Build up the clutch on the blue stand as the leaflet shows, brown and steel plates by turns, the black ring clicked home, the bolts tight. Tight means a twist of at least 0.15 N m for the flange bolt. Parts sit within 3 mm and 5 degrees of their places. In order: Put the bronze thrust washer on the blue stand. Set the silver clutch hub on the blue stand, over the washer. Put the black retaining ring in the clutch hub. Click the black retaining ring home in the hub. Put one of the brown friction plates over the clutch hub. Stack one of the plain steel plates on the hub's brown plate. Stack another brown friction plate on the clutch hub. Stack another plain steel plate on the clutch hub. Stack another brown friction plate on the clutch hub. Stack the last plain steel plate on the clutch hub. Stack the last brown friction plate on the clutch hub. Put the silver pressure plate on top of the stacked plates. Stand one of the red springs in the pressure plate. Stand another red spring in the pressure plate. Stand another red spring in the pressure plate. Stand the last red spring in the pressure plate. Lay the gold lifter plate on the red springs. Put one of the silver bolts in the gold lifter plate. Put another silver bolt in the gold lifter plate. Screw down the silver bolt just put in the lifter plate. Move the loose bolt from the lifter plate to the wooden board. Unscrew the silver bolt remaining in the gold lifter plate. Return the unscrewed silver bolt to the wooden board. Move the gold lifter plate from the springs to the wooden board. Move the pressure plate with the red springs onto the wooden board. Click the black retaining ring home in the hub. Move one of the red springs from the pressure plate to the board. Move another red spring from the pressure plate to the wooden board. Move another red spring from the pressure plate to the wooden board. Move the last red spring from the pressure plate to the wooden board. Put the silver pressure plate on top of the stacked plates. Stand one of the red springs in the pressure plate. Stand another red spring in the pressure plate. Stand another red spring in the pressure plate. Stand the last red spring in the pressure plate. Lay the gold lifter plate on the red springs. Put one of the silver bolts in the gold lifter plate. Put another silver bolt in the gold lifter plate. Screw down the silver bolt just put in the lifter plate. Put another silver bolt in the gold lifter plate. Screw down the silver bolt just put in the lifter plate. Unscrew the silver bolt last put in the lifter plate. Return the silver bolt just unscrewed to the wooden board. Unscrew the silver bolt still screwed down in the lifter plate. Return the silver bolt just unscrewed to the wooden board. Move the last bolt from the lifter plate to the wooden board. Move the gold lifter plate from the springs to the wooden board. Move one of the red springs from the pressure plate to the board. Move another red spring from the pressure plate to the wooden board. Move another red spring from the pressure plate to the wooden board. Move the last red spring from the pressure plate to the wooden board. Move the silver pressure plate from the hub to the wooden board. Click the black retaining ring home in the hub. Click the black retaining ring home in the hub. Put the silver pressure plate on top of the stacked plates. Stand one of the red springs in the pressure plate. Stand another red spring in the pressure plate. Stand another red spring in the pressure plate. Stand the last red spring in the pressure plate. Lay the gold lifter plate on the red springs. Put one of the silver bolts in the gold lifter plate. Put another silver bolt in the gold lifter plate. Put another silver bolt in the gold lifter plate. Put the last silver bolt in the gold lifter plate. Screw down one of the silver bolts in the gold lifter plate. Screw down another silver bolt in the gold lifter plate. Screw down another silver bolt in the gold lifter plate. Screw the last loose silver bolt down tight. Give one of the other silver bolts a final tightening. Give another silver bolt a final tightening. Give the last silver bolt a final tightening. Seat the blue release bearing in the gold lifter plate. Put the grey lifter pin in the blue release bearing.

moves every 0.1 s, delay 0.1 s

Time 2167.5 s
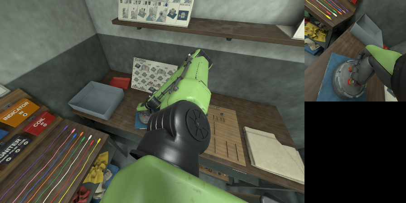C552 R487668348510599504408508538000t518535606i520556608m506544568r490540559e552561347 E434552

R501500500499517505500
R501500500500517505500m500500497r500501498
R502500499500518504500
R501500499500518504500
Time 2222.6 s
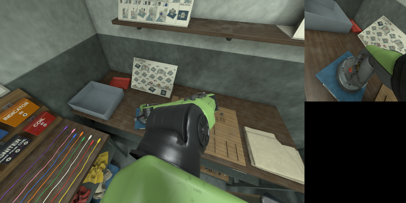C552 R488668348500600503470497596005t518532606i520560609m507544564r490542556e567598321 E434552

Rm500499507r500499507
Ri499500499m500500506r500499506
Ri499500500m500500505r500500505
Rr500500503
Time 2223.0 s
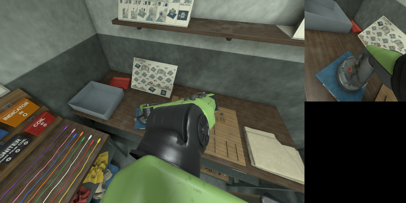C552 R488668348500600503470497595005t518532606i519561608m507543571r490540563e567598321 E434552

hold
R500500500500499500500r500500501
R500500500500493501500
R499500500500487501500
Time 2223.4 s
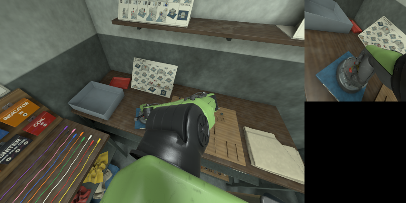C552 R488668348499600503469497595005t518532606i518562608m507543574r490540566e567597321 E434552

R499501501500485500500
R499501500500484500500
R499500499499484500500
R500500500499484500500
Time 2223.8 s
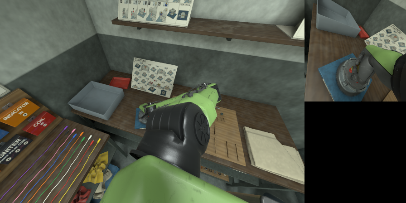C552 R488669348498600502448497585005t518532606i518562608m507543574r490540566e568588327 E434552

R500500500499484499500
R499500500499484498500
R499500500499484498500
R500500500499484497500
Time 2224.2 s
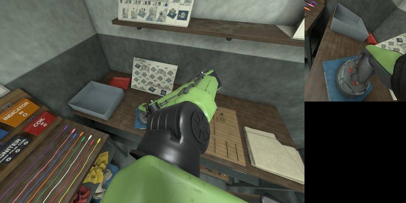C552 R487669348500600501429500570005t518532606i518562608m507543574r490540566e565577335 E434552

R500500499499484497500
R499500500500484496500
R499499500500484496500
R499499499500484496500
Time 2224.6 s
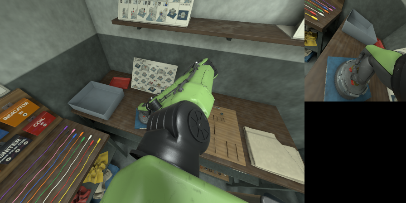C552 R487669348505600501414504551005t518532606i518562608m507543574r490540566e559568342 E434552

R500500499501484497500
R500500499501485497500
R500499500500491498500
R500500500500497499500
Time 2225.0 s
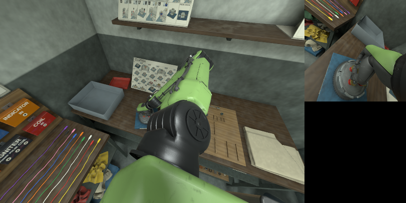C552 R487669348510599503405508530005t518532606i518562608m507543574r490540566e553562347 E434552

R500500500
Rt499504500i500495500
Rt499505500
Ri501495500
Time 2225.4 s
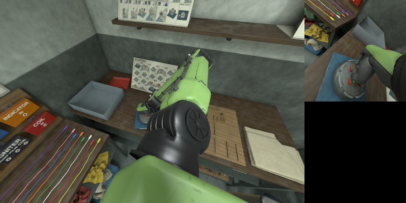C552 R487669348510599503405509530002t518534606i518559608m507543574r490540566e552561348 E434552

Rt500499500i501494499
Rt500497500i500499499
Rt501501498i501496497m500500499r500500499
Rt501503498i501496497m500500497r500500497
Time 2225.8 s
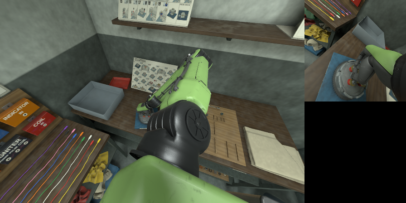C552 R487669348510599503405509530001t517534606i519556608m507543574r490540566e552561348 E434552

Rt501505498i501495497
R500500499500501500500t501505498i501494497m500500497r500500497
R500500499500507502500t500506498i501493497m500500497r500500497
R501500500499513503500t500507497i501492496m500500497
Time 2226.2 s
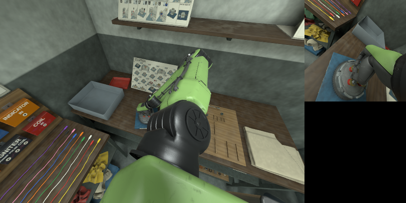C552 R487669348510599503405508531000t518535606i519556608m507543570r490540562e552561348 E434552

R502500500499517504500m500500497r500500497
R501500500499518504500t501507497m500500497r500501497
R501500500500517504500m500500497
R501500500500517504500
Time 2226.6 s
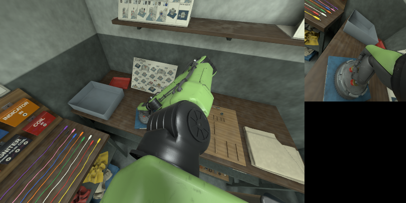C552 R487668348505600500416504553000t518535606i518556608m507543566r490541559e557566344 E434552

R501500499501517504500m500501498r500501498
R501500499501517504500
R501500500501517503500e514527479
R500500500501517502500i502491495m500501498r500501499
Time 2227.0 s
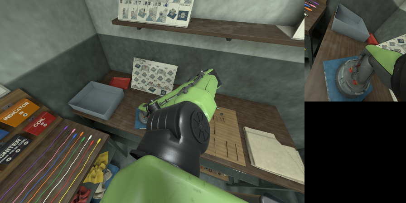C552 R488669348499600500432499573000t518536606i518556608m507544564r490542557e565577336 E434552

R500500500501517501500
R500500500501517501500
R500500500501517500500
R500500500501517499500
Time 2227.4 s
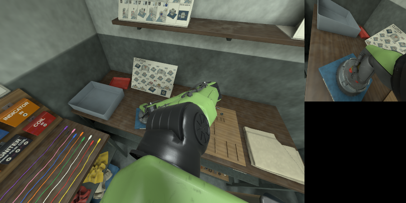C552 R488669348498600502453497588000t518535606i519556609m507545562r490543556e568587328 E434552

R500500500500517499500
R500500500499516500500t500505498i501493496
R500500500500510500500t500502500i500498499
Rt500499500i500501500
